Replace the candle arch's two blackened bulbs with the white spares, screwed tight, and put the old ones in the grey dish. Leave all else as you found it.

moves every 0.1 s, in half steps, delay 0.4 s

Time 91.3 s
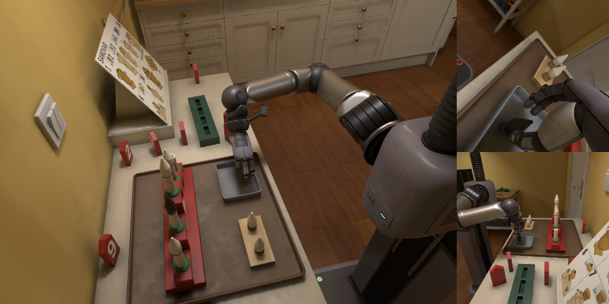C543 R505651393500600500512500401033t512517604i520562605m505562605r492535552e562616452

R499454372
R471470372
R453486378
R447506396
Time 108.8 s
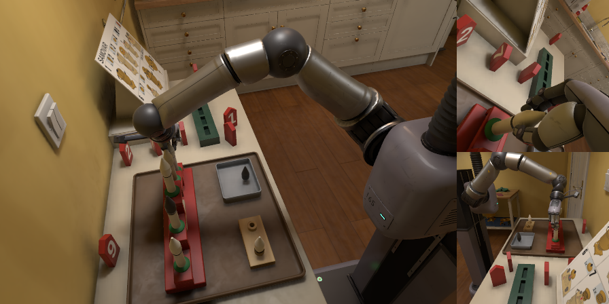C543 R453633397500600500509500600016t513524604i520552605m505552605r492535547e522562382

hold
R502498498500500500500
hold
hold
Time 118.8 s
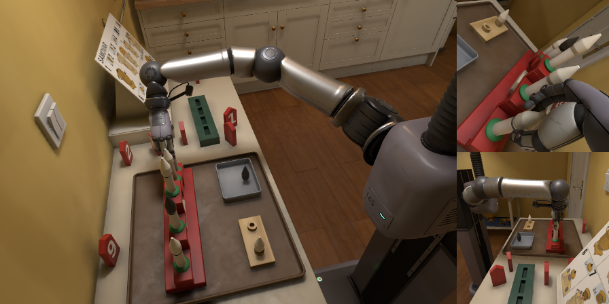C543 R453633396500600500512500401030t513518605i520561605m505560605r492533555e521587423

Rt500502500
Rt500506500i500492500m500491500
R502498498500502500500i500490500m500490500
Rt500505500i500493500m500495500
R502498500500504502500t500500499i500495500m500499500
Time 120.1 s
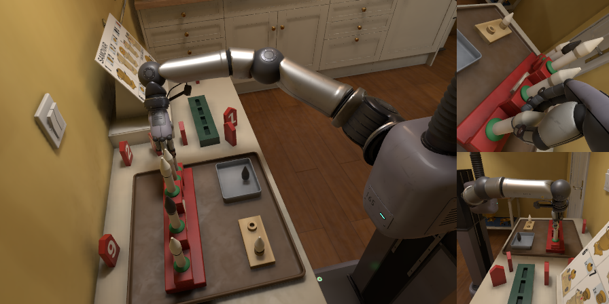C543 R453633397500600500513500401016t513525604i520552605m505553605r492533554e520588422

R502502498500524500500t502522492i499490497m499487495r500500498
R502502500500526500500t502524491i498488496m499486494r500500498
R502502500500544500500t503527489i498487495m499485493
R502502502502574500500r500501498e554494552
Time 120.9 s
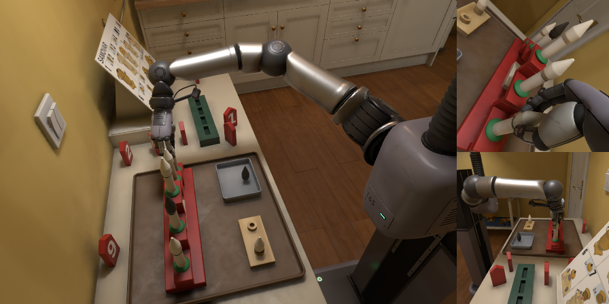C543 R453633396500600500485500401015t513525604i520551605m505553605r492534549e526586428

R504504498498632502500
R502502498498626502500e523374422
R502502500498618502500t503525490i498488496r499501500
R502502502500604502500e497388376
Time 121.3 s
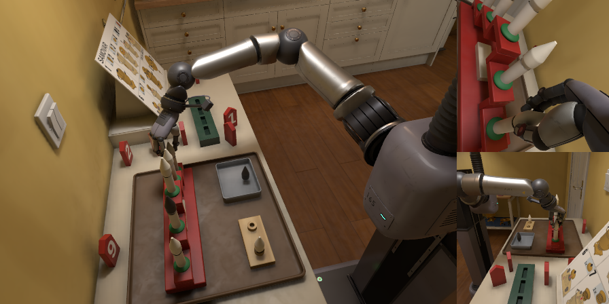C543 R453633396501600502429502429015t513526604i520552605m505553605r492535548e536582436

R502502502500592502500
R502502502500578502500
R504502502500570502500t503524491i497489496e485456402
R504502500502564500500
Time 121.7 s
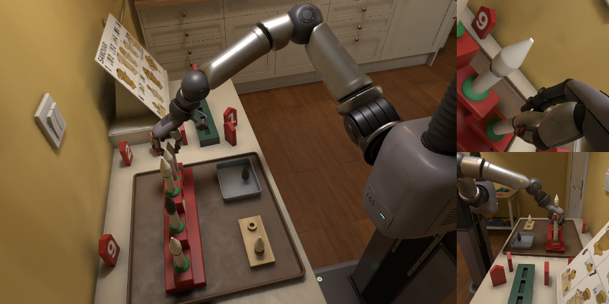C543 R453633396501600500401501487015t513525604i520551605m505553605r491536547e541566428

R504502500502562500500
R504502500502562500500t503523491i498489496m499486493
R504502500502562500500
R504502500500562498500
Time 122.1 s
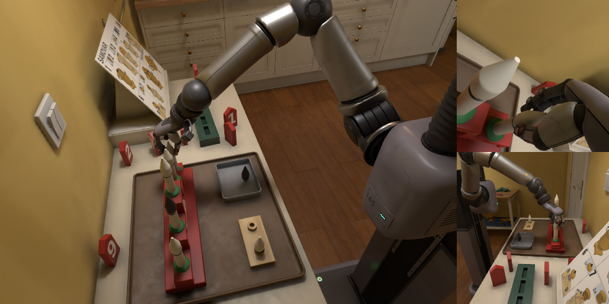C543 R453633396500600500404500528015t513525604i520552605m505553605r491536547e539554411

R504502500500556498500
R504502502500544500500e482508466
R502498500500486500500t507524491i498489496m500485493
hold
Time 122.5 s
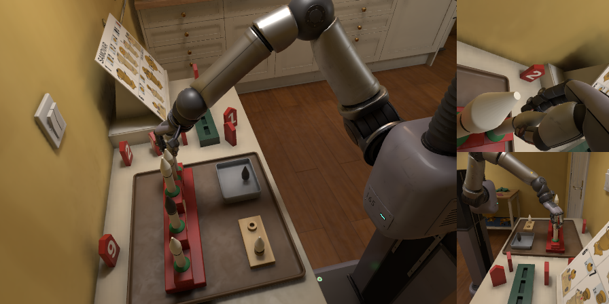C543 R453633396499600500417499556015t511525604i520552605m504553605r491536547e537551399

hold
hold
hold
R504500500502506500500
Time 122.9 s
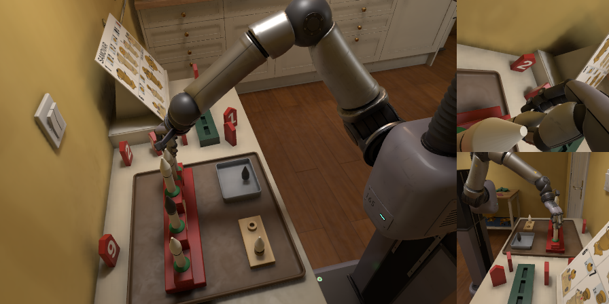C543 R452633396500600500426500567015t511525604i520551605m504553605r491536547e534552393

R506500500502514500500
R506500500502522500500
R506500500502524500500
R506500500502526500500
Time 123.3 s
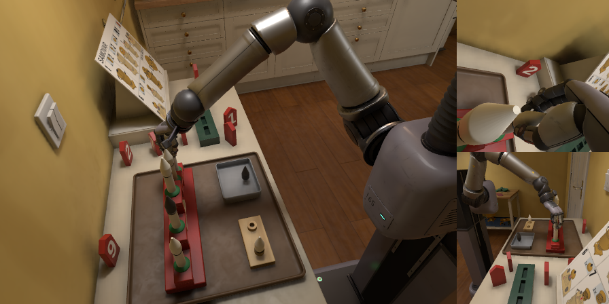C543 R452633396500600500420500561015t513525604i520552605m504553605r491536547e536551397

R506500500502524500500
R504502500502518500500
hold
hold
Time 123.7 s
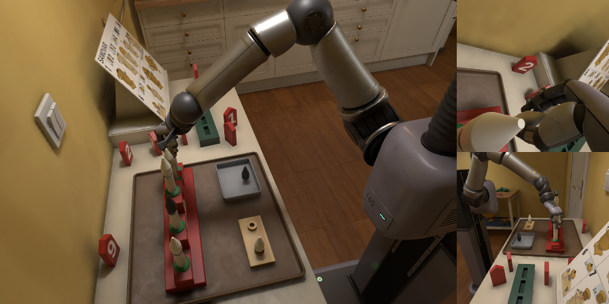C543 R453633396499600500427499568015t512525604i520552605m505553605r491536547e535551394

hold
R502498500500500500500
hold
Rt508523491
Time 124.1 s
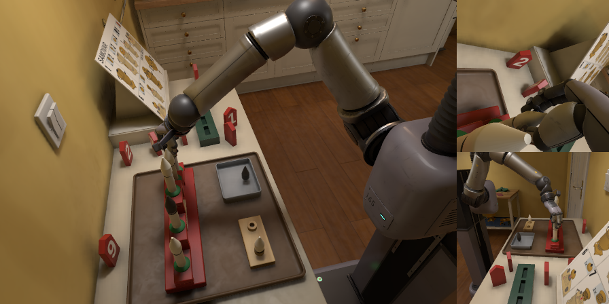C543 R453633396499600501433499574015t511525604i520551605m505553605r491536547e534551391

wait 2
R502500500500506500500
R502500500498512500500
R502502500498518500500
R502500500498520500500
hold
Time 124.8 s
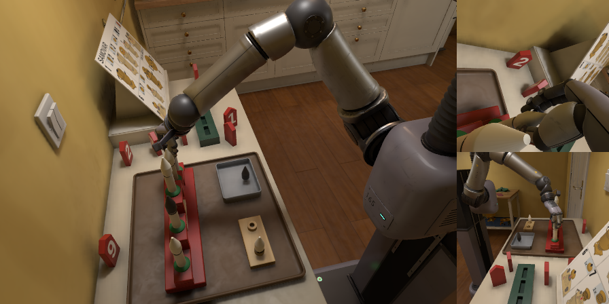C543 R453633396500600501433499574015t511525604i520551605m505553605r491536547e534551391

R504500500t510524491
hold
hold
Rt509518494i499493497m500489495
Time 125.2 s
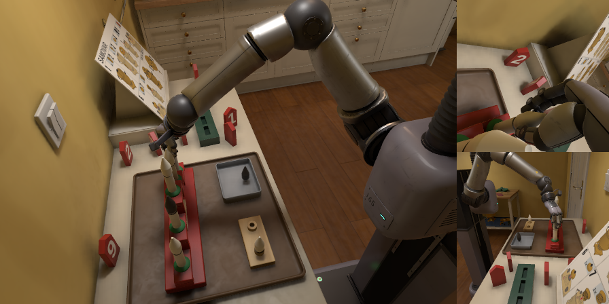C543 R453633396499600500438500578015t510525604i520551605m505553605r491536547e533552390

R504500500502504500500t503506499i499498500m500496499
Rt500499500i500501500m500501500
R502500500500506500500t500498500i500502500m499502500
R502494500500506500500t500497500i500503500m499503500
R502482498500510500500t500496500i500504500m500504500
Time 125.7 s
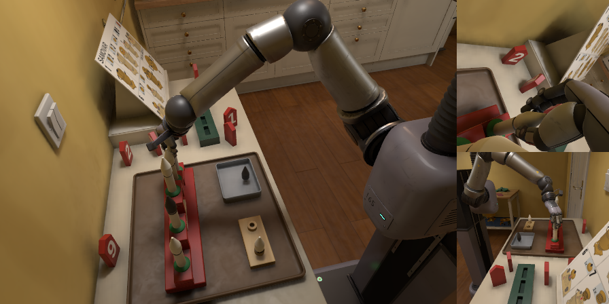C543 R453633396500600500440500580015t510525604i520550605m505553605r491536547e533552389

R504460496500514500500t502492500i500509500m500507500r500499504
R504438492500518500500t502494500
R512414484500522500500t502497500r500499504
R520396472500524500500m501501500r501499504e530478488
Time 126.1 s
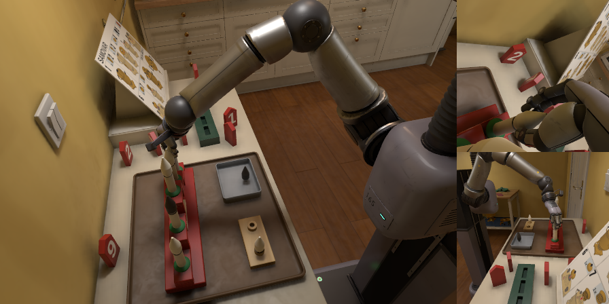C543 R453633397500600500442500582020t510522604i520553605m505556605r491536547e533552389

R528378456500524500500t501500500r501499504e536474482
R535370440500524500500e538474472
R539372422500522500500r500500502e536478460
R541380408500524500500r500500501e530484448
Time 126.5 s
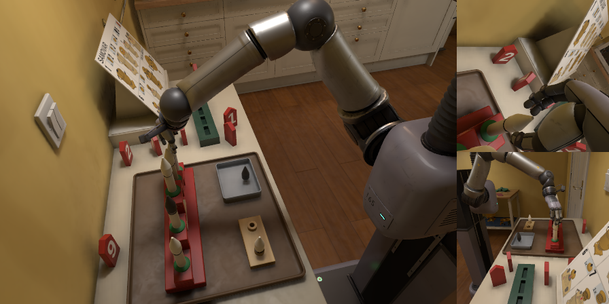C543 R453626396500600500449500586034t511516604i520562605m505562605r491535551e534551388

R541402390500524498500e519494436
R539428374500524498500e507504424
R531468360500522498500e493518416
R521508356500522500500e479532412
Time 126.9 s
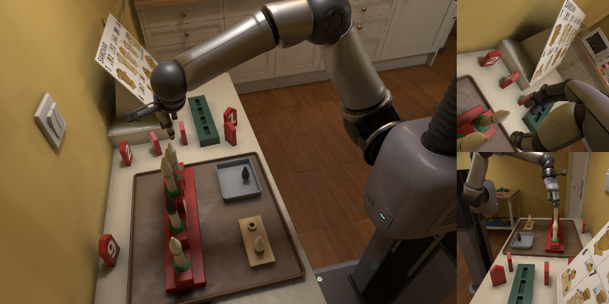C543 R458607389499600500461500592034t512516604i520562605m506562605r492534555e540547384

R509544360500524500500e467546414
R501570372500524500500
R493578394500524500500
R491576414500522500500
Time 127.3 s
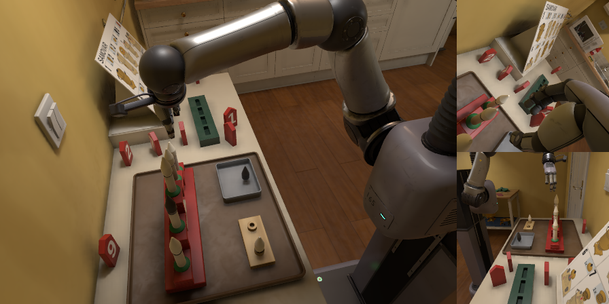C543 R463594371500600500473500596034t512516604i520562605m506562605r492534555e542547373

R491560440500520500500
R492542460500516500500
R496524478
hold
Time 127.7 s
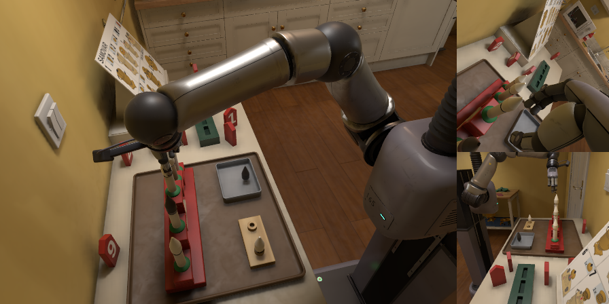C543 R464602351500600500485499599034t512516604i520562605m506562605r492534555e537554360

hold
hold
hold
hold
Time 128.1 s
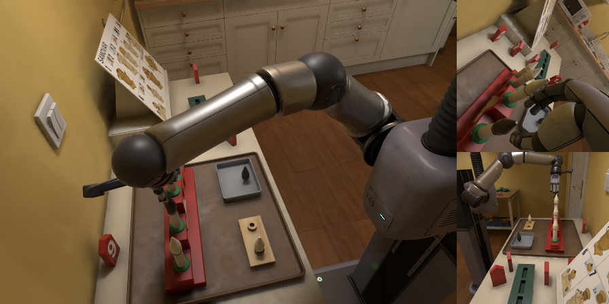C543 R462610343500600501494499600034t512516604i520562605m506562605r492534555e531562355

hold
R500498502
hold
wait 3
R502506500498502500500m500499500
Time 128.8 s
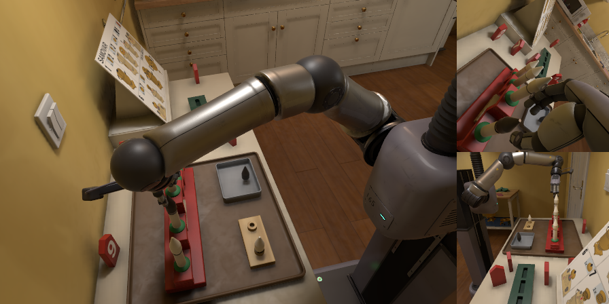C543 R462611343500600501495499600034t512516604i520562605m506562605r492534555e531562354

R502516500t501506499i499498500m500497499
R502530502t500502500i500499500m500499500
R502542502t501506499i499497500m500497499e492504508
R502546502t500499500i500500501m500501500e486504514
R502546500e486506514
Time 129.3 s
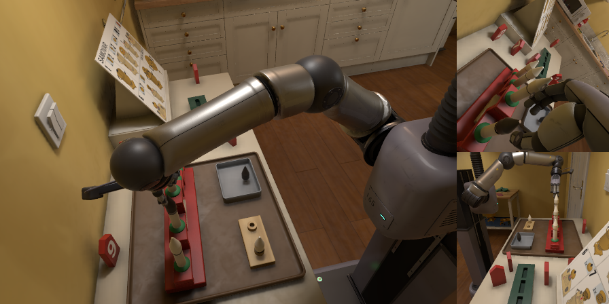C543 R462611343500600500495500600034t512516604i520562605m506562605r492534555e531562354

R502540500t500497501i500501500
R502532498
R502520498
hold
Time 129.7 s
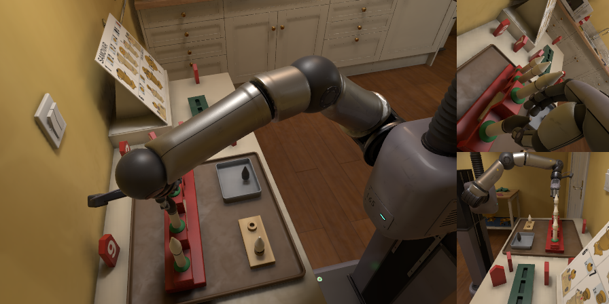C543 R462618344500600500496500600028t513520604i520561606m506560605r492534555e530563355

hold
hold
hold
R504498500500498500500t500505500i500496500m500496500
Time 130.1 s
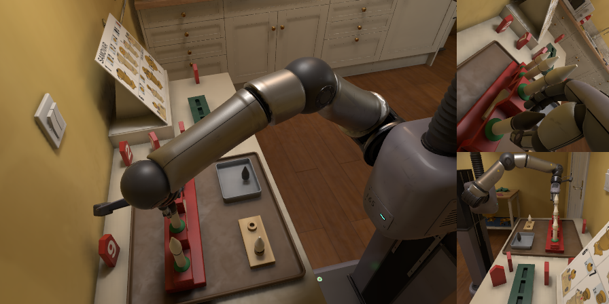C543 R462622343500600500496500600032t513517605i520561605m506561605r492534555e528564356

Rt500506500i500495500
R504498500t500506500i500495500m500496500
R504498500500498500500t500505500i500495500m500496500
Rt500504500i500495500m500496500
R502498500500496500500t500499500i500495500m500496500
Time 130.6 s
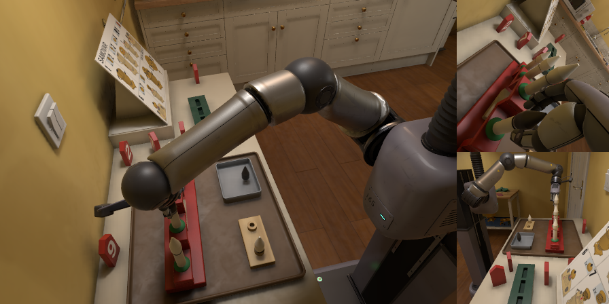C543 R462623343500600500495500600028t513519605i520559605m506560605r492534555e528564356

R502500500i500500499m500495500
R502502500500494500500t500503499i500498499m499500500
R502502498500488500500t501516496i499493498m499496498r500500499
R502502498502480500500t502525491i498489497m499492496r500500497
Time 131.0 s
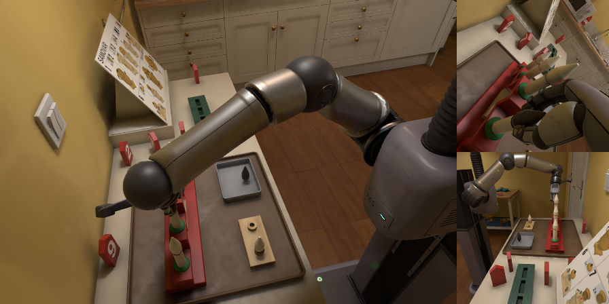C543 R462623343500600500494500600019t513523605i520555606m506555605r492534555e529563356

R502502500502470500500i498488496m500491496
R502502500500460500500
R502500502500450500500t501524491i498486496m500490496r500500498
R502500502500442500500t500527489i498485495m500489495r500500498
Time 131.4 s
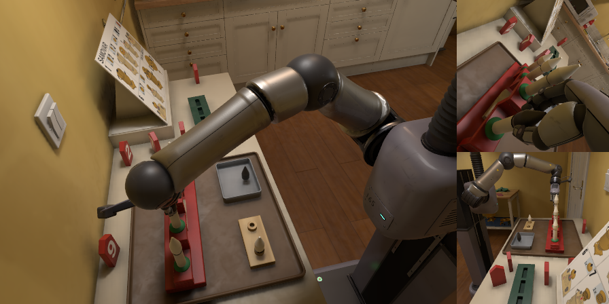C543 R462623343500600500490500600016t513525605i520554605m505553605r492534555e529563356

R500500500500432500500t500530487i498483494m500488495r500500498e530458538
R500502500500422500500t499530486r500500498
R500502500500408500500t498530486r500500498
R500502500500394500500t497530486r500500498
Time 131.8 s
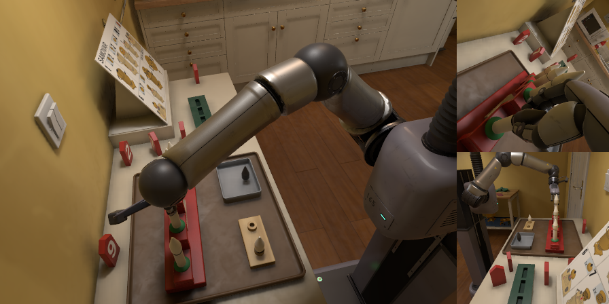C543 R463623343500600500470500595015t516525604i519554606m505552604r492534552e532559358

R500502500500378500500e523460602
R500502500500362500500
R502502502500352498500m499487494r500501499
R502502502498346500500e472526680
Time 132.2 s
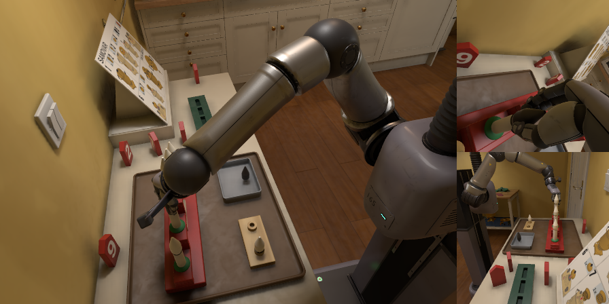C543 R463623344500600500434500575015t516526605i520553606m505552605r492534549e537553364

R502502502498346500500
R502502502498348500500t504528487m499486493r499501499e434608691
R500502504500354502500e424640667
R498500506500356502500
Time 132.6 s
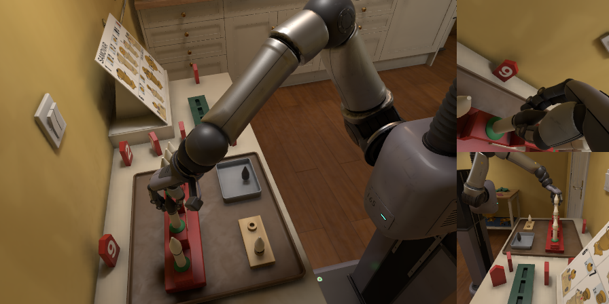C543 R463623343501600500401501514014t511526604i521553605m506554605r492535548e539547380

R496500506498356502500t509528487i497486494m499485493
R494500506498352500500
R496500504498354500500
R496500500496360498500
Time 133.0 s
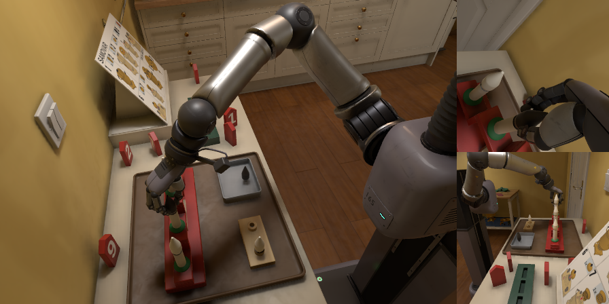C543 R463623343501600501421501439014t508527604i521552605m506554605r491536547e531559408

R498500498496380498500
R500500496496404498500t504528487i496483493
R502500496498434498500
hold
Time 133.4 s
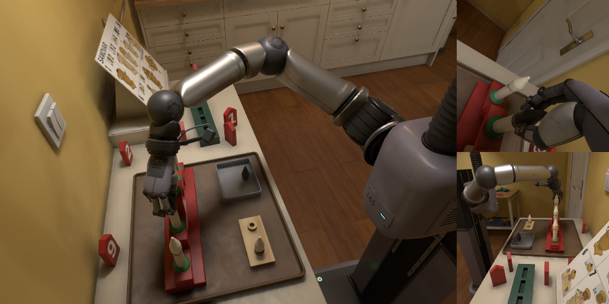C543 R462623344499600502484502401015t513527604i521553605m506554605r491536547e520578416

R502500498
hold
hold
Rt502524490i497485495m499489495
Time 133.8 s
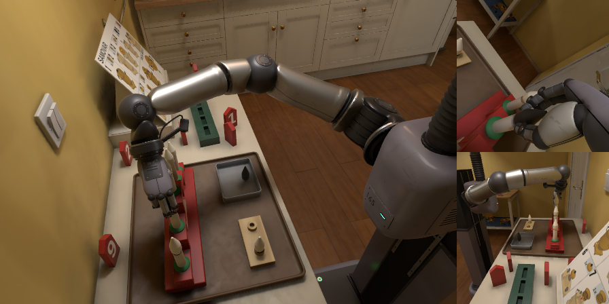C543 R462623344499600500532500405015t514526604i521553605m505553605r491536547e513584406

R502500498500500500500t502518493i498488496m500491496
Rt501508498i499495499m500496499
R502500498500504500500t501500500i501500500m501500500
R502500498500510500500t500499500i500502500m500502500
R502502500500518500500t500498500i500503500m500503500e506502520
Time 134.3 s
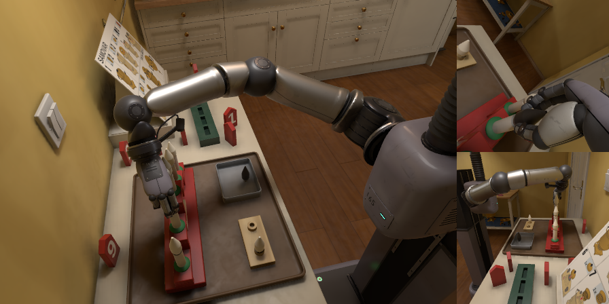C543 R462623344500600500537500407015t513526604i520554605m505553605r491536547e512585404

R502500500500536500500t500497500i499504500m500504500
R502498500500556500500t500493500i499506500m500507500r500499503
R502496500500586500500t500495500i499504500m500504500r500499504
R504494500500612500500t499497500r501499504
R506494500500632502500r501499505e563436557
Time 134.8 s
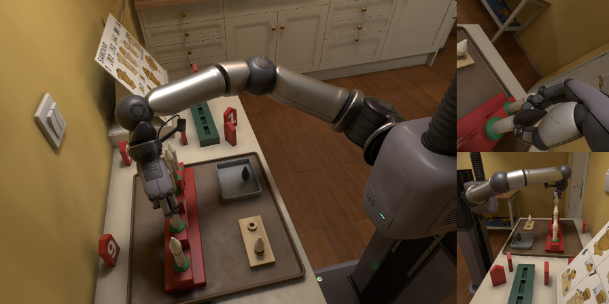C543 R462623344500600500533500406020t514524604i521556606m505555605r491536547e513585405

R506494498498642502500r500499504
R506496494498644502500r500499504
R506496494496646502500r500500502e571372441
R504496494496646502500
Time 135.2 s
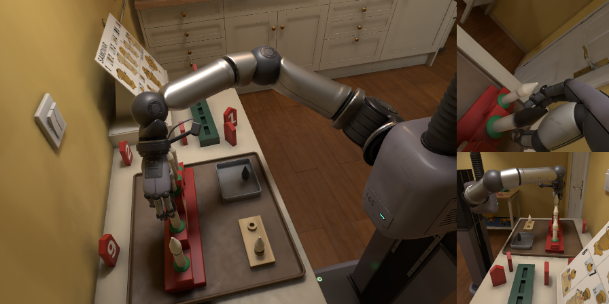C543 R462623344500600501496501400030t513518605i520561606m505561605r491535550e517581413

R502496498496648502500
R500496500498650502500e560402335
R498494502498652504500
R498494500500652504500e525472336
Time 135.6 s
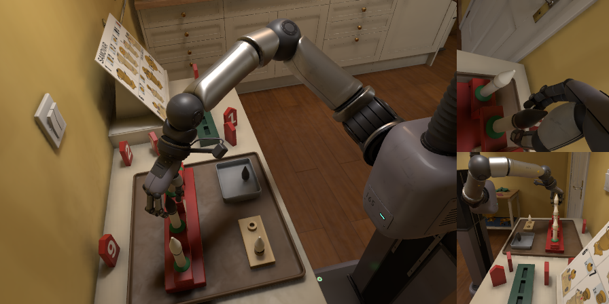C543 R463623344501600502429502429030t513518605i520561606m505561605r492534555e528566414

R498496498500650504500
R500498496500648504500
R500500496502648502500e469548380
R502500494502640502500
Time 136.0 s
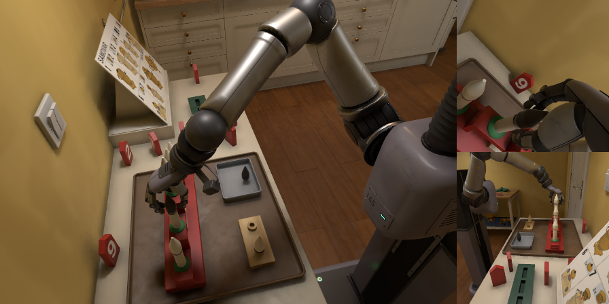C543 R463623343502600501400502499030t513518605i520561606m505561605r492534555e537550391

R502500496502628500500
R504500496502606500500
R504498498500582500500
R504498500500554500500
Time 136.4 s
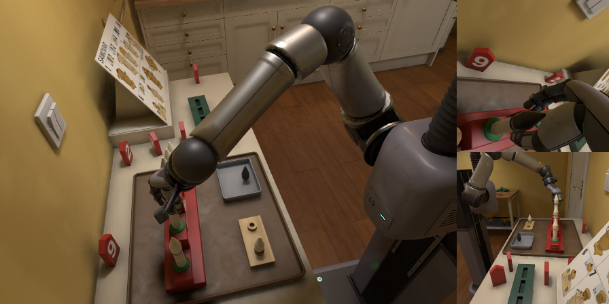C543 R462623344500600500429500571030t513518605i520561606m505561605r492534555e537551369

hold
hold
hold
hold
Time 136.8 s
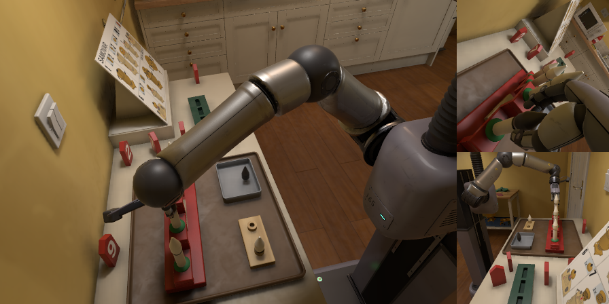C543 R462623343500600500483500599030t513518605i520561606m505561605r492534555e530561358

hold
Rt500505500i500494500m500496501
R504498500500498500500
Rt500505500i500494500m500495500
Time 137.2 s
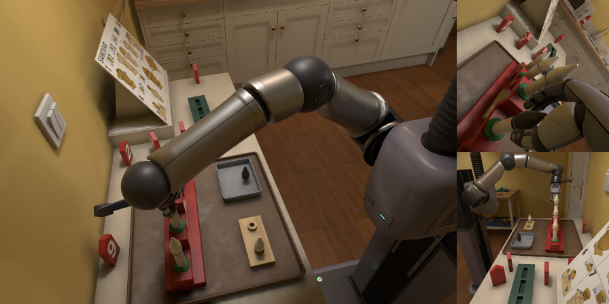C543 R462623343500600500496500600030t513518605i520561606m505561605r492534555e528564357

R504498500500496500500t500505500i500494500m500494500
R504500498500490500500t500499500i500494500m500494500
R502500498500482500500t500499500i500499500m500494500
R502502498500464500500t500504499i500497499m500499499e516476516
R502504496500444500500t500511498i499494498m500497498r500500499
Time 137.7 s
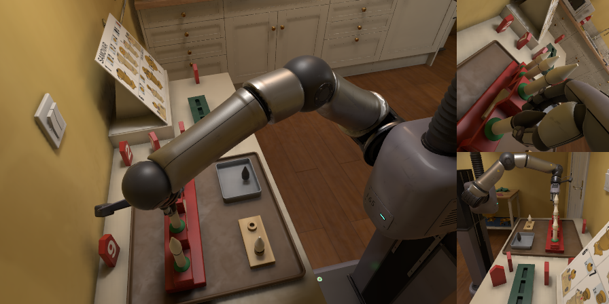C543 R462623344500600500495500600021t513522605i520555606m505556606r492534555e528564357

R504502496500418500500t501516495i499492497m500495497r500500497
R504502498500396500500t500512497i499493498m500496498e543438558
R504500498500376500500t501511497
R504500500500362500500r500500498e539444604
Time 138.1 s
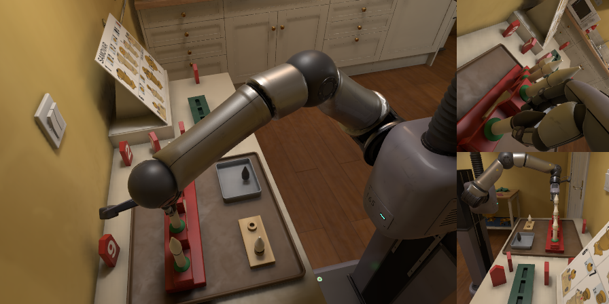C543 R462623344500600500484500599018t513522605i520553606m505553606r492534555e529562358

R504500500500354500500t501512497i498492498m500495498r500500498
R504500500500350500500t501513496r500500498
R504500500500350500500t500515496i498491497m499494498r500500498e493504658
R504500500500350500500t500514496r500500498
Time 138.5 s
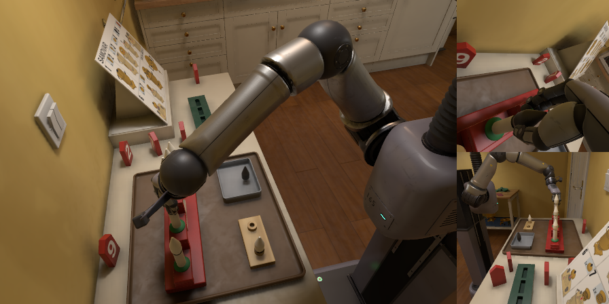C543 R462623344500600500436500577016t513524604i521553606m505553605r492534552e535553365

R504500500498352500500i499490497r500501498
R502502500498356500500r500501498
R498500502498358500500
R496500502498358502500
